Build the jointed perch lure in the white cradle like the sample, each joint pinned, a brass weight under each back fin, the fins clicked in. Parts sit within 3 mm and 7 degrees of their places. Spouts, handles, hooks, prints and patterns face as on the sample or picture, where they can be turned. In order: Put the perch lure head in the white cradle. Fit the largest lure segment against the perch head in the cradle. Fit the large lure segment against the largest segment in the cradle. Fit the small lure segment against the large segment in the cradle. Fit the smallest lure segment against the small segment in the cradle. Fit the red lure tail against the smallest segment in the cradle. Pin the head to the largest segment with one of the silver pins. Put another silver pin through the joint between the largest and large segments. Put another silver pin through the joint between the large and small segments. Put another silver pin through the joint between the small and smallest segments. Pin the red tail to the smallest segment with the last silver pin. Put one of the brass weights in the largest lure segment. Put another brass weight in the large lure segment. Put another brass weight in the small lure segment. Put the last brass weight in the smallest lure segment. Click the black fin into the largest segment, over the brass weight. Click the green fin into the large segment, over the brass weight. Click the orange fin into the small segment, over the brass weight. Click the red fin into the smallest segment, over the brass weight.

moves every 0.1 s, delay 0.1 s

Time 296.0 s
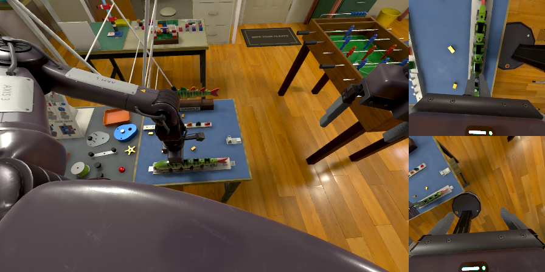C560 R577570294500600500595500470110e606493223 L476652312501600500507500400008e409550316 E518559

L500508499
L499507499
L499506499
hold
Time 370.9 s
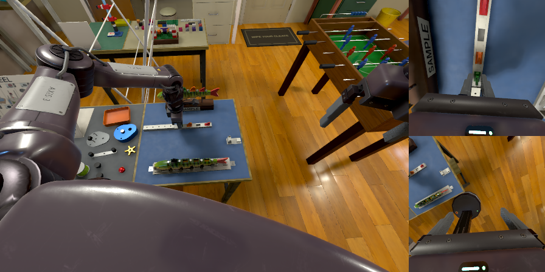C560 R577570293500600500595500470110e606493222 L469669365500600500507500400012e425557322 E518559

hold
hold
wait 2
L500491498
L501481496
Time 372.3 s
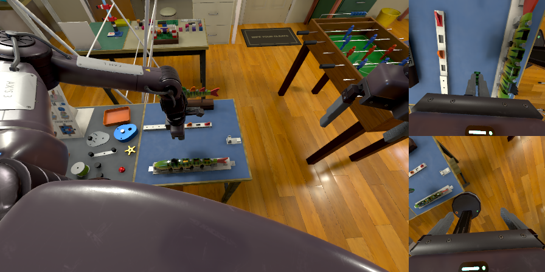C560 R577570294500600500595500470110e606493223 L475651334500600500508500400005e412548318 E518559

L510497452500499500500
L508500459
L505502471
L503503482
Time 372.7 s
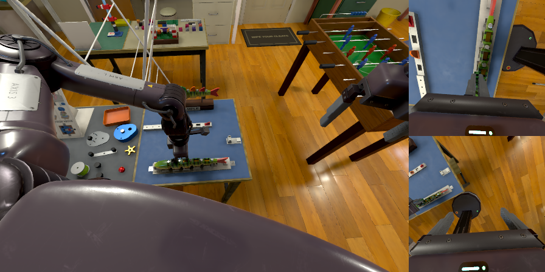C560 R577570294500600500595500470110e606493223 L479651315500600500510500400005e413550318 E518559

L501503492
L500502498
hold
L500500499
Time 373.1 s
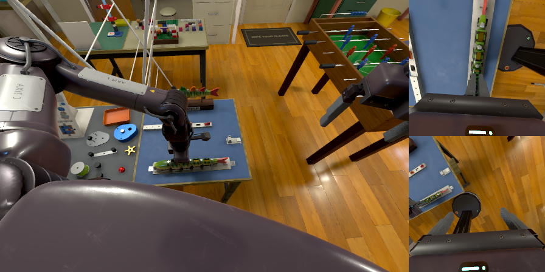C560 R577570294500600500595500470110e606493223 L480652312500600500510500400005e414551318 E518559

hold
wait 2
L499501500
L499503500
L500504500
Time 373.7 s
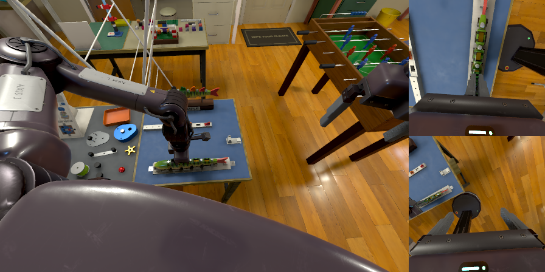C560 R577570294500600500595500470110e606493223 L480652312500600500510500400005e414552318 E518559

L500504499
L500505499
L500504499
L500502499
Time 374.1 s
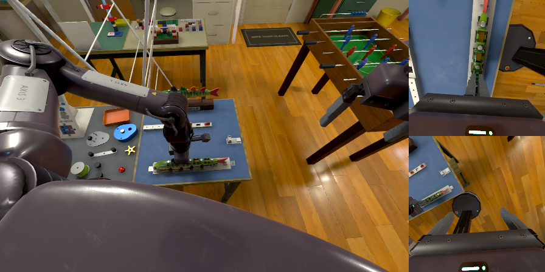C560 R577570294500600500595500470110e606493223 L480655312500600500510500400005e414553319 E518559

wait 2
L500503499
L499505499
L499507499
L499510499
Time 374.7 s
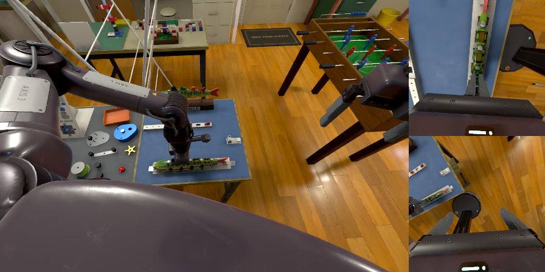C560 R577570294500600500595500470110e606493223 L480655312500600500509500400005e414553319 E518559

L499512499
L499513499
hold
L499513499
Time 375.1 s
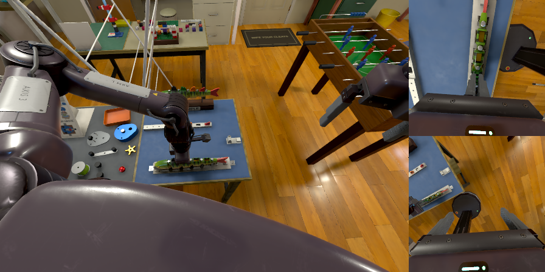C560 R577570294500600500595500470110e606493224 L480656313500600501509501400005e415554320 E518559

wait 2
L499510499
L499506499
L499503499
L499500499500500500513
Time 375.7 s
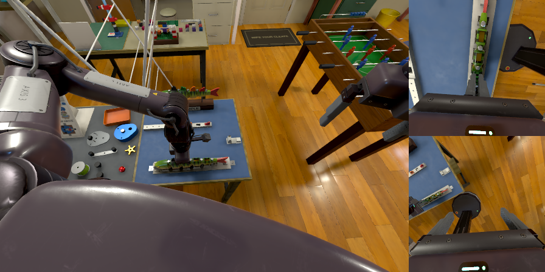C560 R578570294500600500595500470110e606493224 L480655313500600500509500400005e415553320 E518559

hold
hold
hold
hold
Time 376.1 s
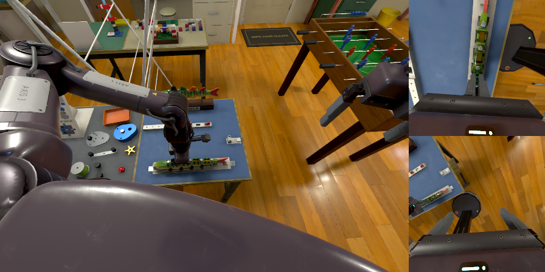C560 R577570294500600500595500470110e606493223 L480655312500600500509500400012e415553319 E518559

hold
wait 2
L500492499
L500483499
L499474500e497485499
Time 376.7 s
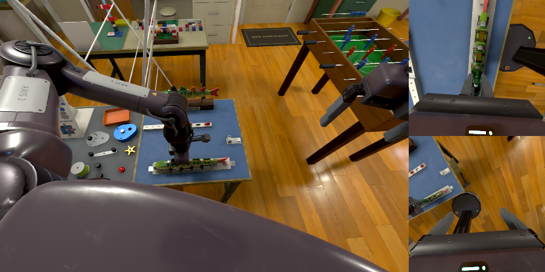C560 R577570294500600500595500470110e606493223 L480654312500600500509500400018e414553319 E518559

L499470505500500500504e497482499
L500482523
L501498542
L500508551
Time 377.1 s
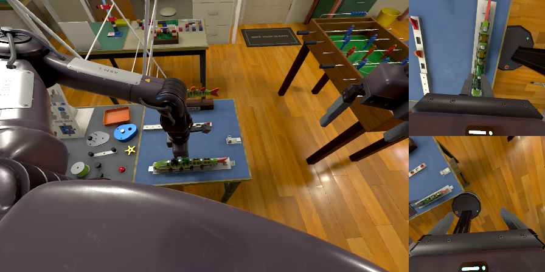C560 R577570294500600500595500470110e606493223 L480644317500600500510500400018e412547318 E518559

L500511551500501500500
L500512550
L501513549
L500514548501501500500e523504510
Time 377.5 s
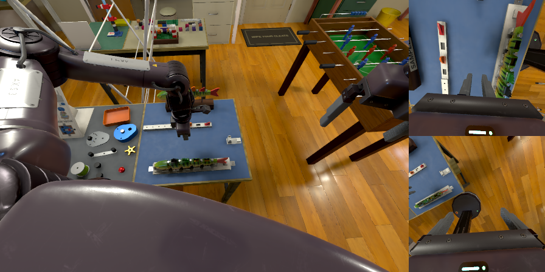C560 R577570294500600500595500470110e606493223 L480648339500600499509499400022e417548320 E518559

L500516547e525506508
L500517541e525510508
L500519532e524511506
L500516519
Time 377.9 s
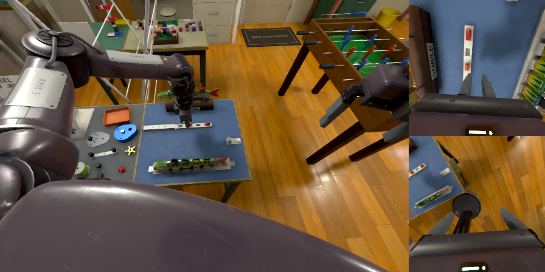C560 R577570293500600500595500470110e606493223 L480656360500600500508500400022e427551323 E518559

L500511508
L499506501
L499502499500501500500
hold
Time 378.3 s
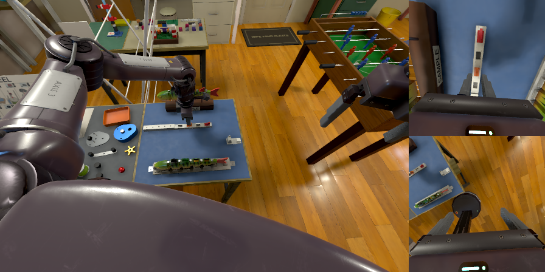C560 R577570293500600500595500470110e606493222 L480661365500600500508500400022e431554324 E518559

hold
hold
L500504499
L500508498
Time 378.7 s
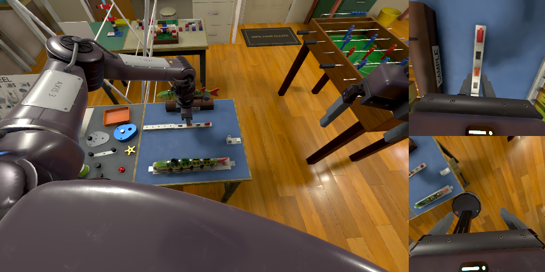C560 R577570293500600500595500470110e606493222 L480662366500600500507500400022e432554324 E518559

L499512498
L500514500
L500512499
L500507499
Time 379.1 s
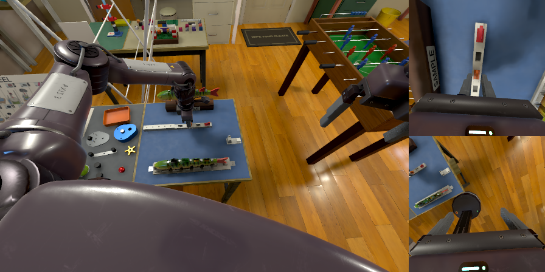C560 R577570293500600500595500470110e606493222 L480667366499600500507500400022e433557324 E518559

hold
hold
L500499498500501499478
hold
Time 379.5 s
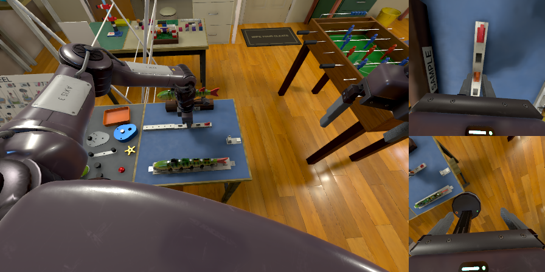C560 R577570293500600500595500470110e606493222 L480669366499600500507500400022e434558324 E518559

L499500499500500500500
hold
hold
hold
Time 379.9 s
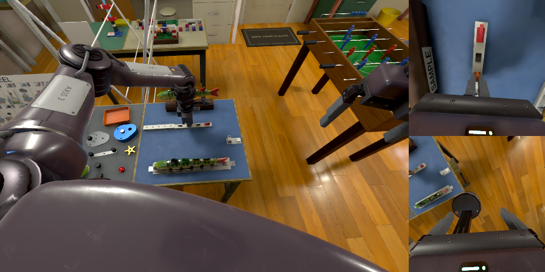C560 R577570293500600500595500470110e606493222 L480669366500600500506500400005e434558324 E518559

hold
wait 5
L499491498
L499482495
L502472485
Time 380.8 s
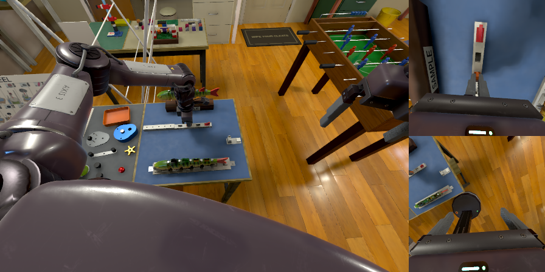C560 R577570293500600500595500470110e606493222 L480667365500600500506500400005e433558324 E518559

L505466472
L508471460
L510481452
L510489448
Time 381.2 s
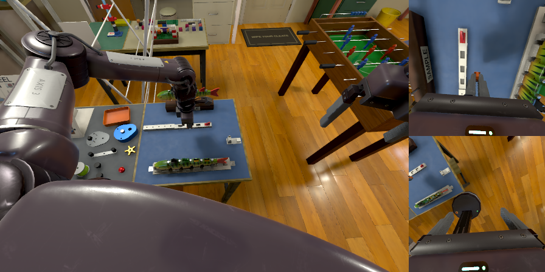C560 R577570293500600500595500470110e606493222 L483655352500600500506500400005e425551323 E518559

L510492447
L510495447e500500500
L511497447e505500502
L510499452
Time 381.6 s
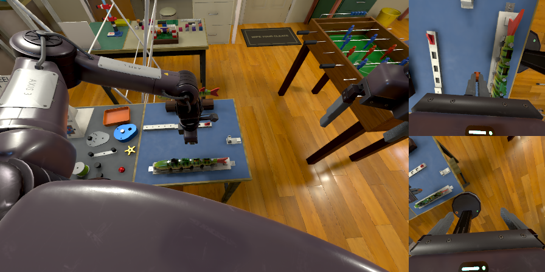C560 R577570293500600500595500470110e606493223 L487652331500600500506500400005e421550322 E518559

L507501459
L505502471
L503504483500501500500
L501503493
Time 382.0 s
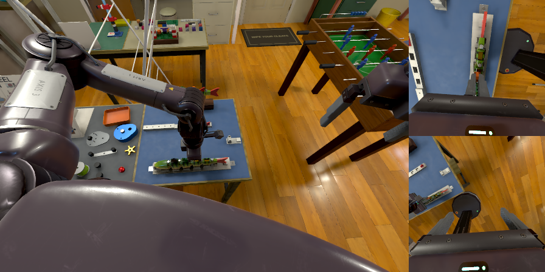C560 R577570294500600500595500470110e606493223 L491652314500600500506500400005e424552323 E518559

L500502498
hold
hold
hold
L500501500
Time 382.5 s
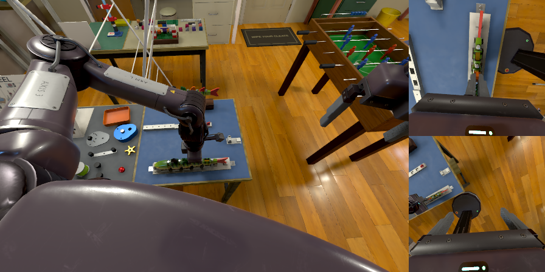C560 R577570294500600500595500470110e606493223 L491653312500600500505500400005e425553323 E518559

L500502500
L500503500
L499504500
L499505499
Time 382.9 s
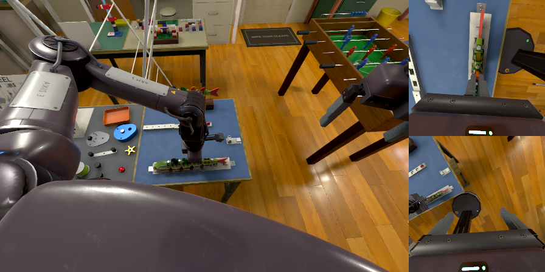C560 R577570294500600500595500470110e606493223 L491654313500600500506500400005e426553323 E518559

L499505499
L500503499
hold
hold
hold
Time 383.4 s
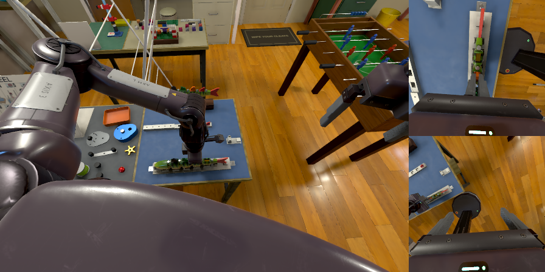C560 R577570294500600500595500470110e606493223 L491656313500600500505500400005e426554323 E518559

L499503499
L499505499
L499507499
L499510499
L499512499
L499514499
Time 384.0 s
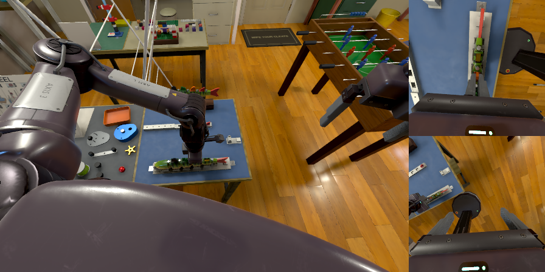C560 R577570294500600500595500470110e606493224 L492656314500600500505500400005e426555324 E518559

hold
hold
L499510499
L499506499
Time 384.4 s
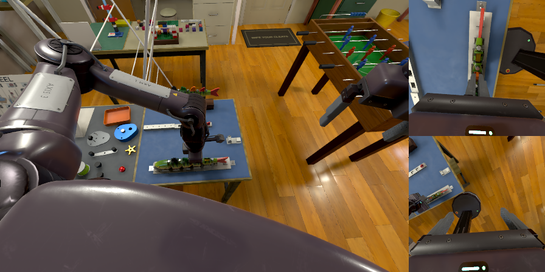C560 R578570294500600500595500470110e606493225 L492657314500600500505500400005e427555324 E518559

L499503499
L499500499500500500513
hold
L499500499
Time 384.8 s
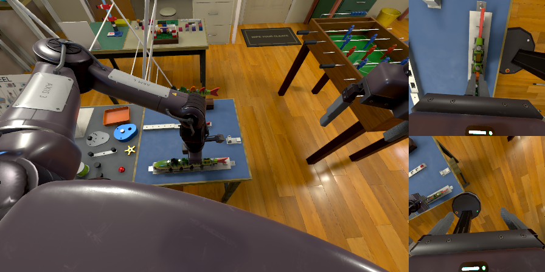C560 R577570294500600500595500470110e606493223 L491656313500600500505500400005e426555323 E518559

hold
hold
hold
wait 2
L499492499
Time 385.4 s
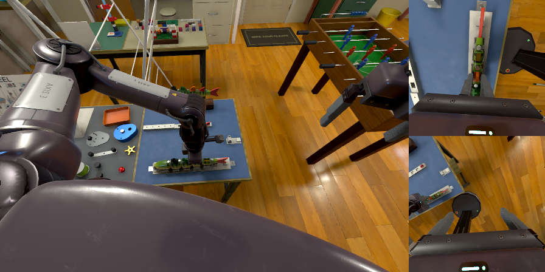C560 R577570294500600500595500470110e606493223 L491656313500600500505500400018e426555323 E518559

L499484499
L500476500
L501471503
L505478521500499500500
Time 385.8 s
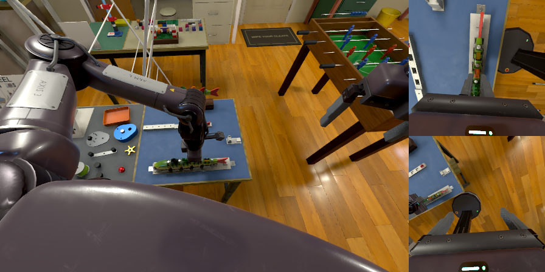C560 R577570293500600500595500470110e606493223 L491650313500600500505500400018e425552323 E518559

L508489538500499500504e507490502
L510496547e511493504
L510499549e515496504
L510501547
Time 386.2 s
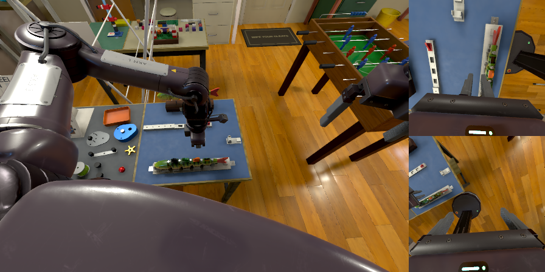C560 R577570294500600500595500470110e606493223 L494644328500600500506500400018e427547324 E518559

L510502546
L510505546
L510510545500499500500
L509517543
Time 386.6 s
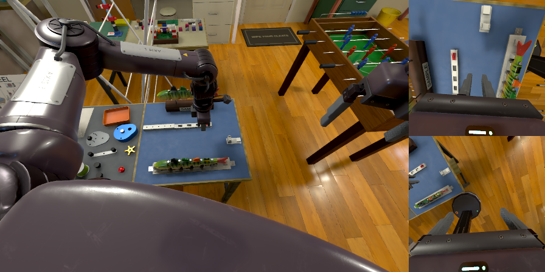C560 R577570293500600500595500470110e606493222 L499645349500600500506500400022e435547325 E518559

L508525538
L505529527
L503529515
L500522506
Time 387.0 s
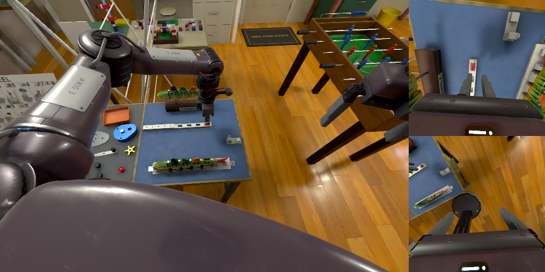C560 R577570293500600500595500470110e605493222 L503655365500600499507499400022e449553326 E518559

L499514500
L499507499
hold
L499500499
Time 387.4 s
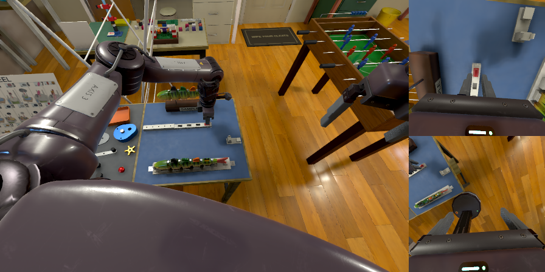C560 R577570293500600500595500470110e606493222 L503663367500600499507499400022e452558326 E518559

hold
hold
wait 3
L498499499
hold
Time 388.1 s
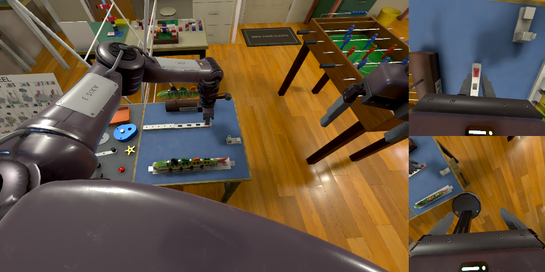C560 R577570293500600500595500470110e606493222 L503663367500600500507500400022e452558326 E518559

hold
hold
L499506500
L499512500
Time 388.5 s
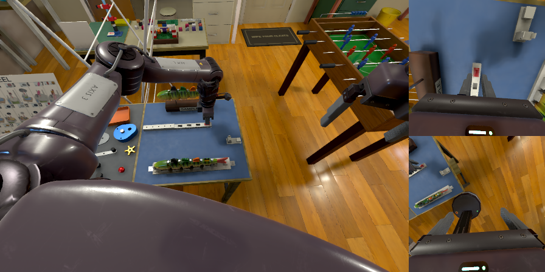C560 R577570293500600500595500470110e606493222 L503663367500600500507500400022e452558326 E518559

L500513499
L500510499
L499505499
hold
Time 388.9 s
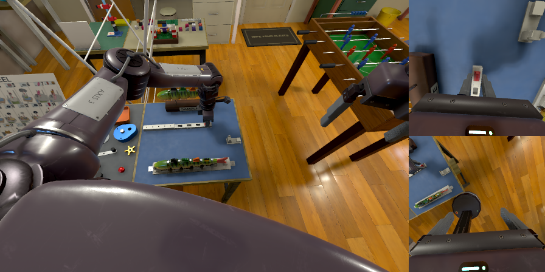C560 R577570293500600500595500470110e605493222 L503668367500600499507499400022e454561325 E518559

hold
L499500498501500500478
hold
hold
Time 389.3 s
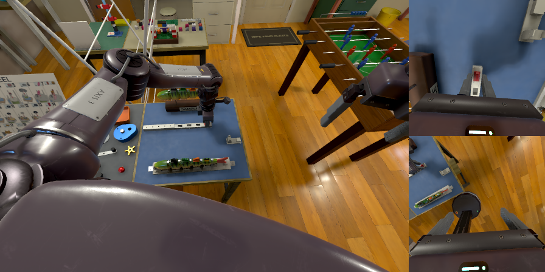C560 R577570293500600500595500470110e606493222 L503669367500600500507500400022e454561325 E518559

L499499500
hold
hold
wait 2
L499491498
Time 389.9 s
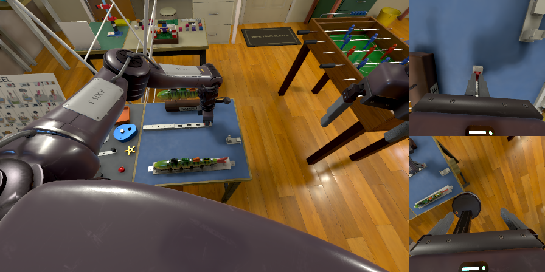C560 R577570293500600500595500470110e606493222 L503669367500600500507500400005e454561325 E518559

L499484496
L499481481
L499482463
L498484453
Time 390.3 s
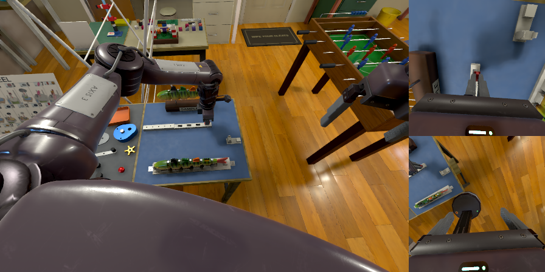C560 R577570293500600500595500470110e605493222 L503663364500600500507500400005e450558325 E518559

L498486449499500500500
L498488448
L499488448e487493499
L499489449
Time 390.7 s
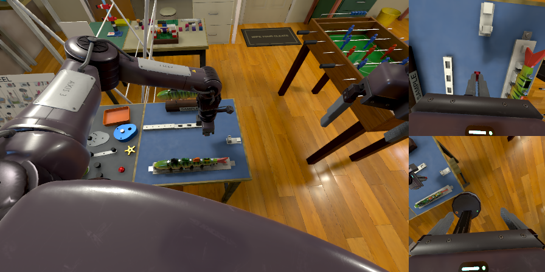C560 R577570293500600500595500470110e606493222 L503657343500600500507500400005e439555326 E518559

L498491449
L499493453
L499495461
L499499473
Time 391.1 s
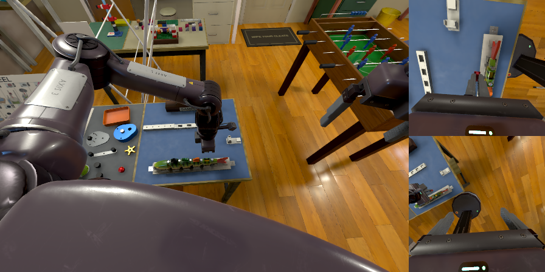C560 R577570293500600500595500470110e606493223 L502653321500600500507500400005e436554325 E518559

L499502484
L499502492
L500501498
hold
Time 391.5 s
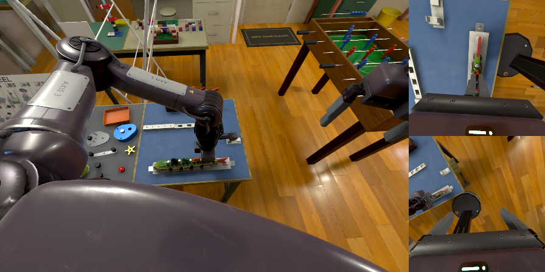C560 R577570294500600500595500470110e606493223 L502653313500600500507500400005e436555325 E518559

hold
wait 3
L499500500
hold
hold
